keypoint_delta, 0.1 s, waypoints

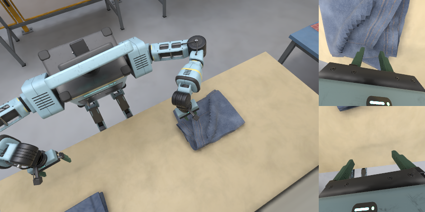R -497 884 215, 6 100 3, -86 6 -51, 110. L 146 948 501, 33 94 7, -88 33 -34, 42. Base. Camera 1058, -3 86 51, 100 3 0

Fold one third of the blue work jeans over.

R500500500 L476524498544491513531476498 B500499500
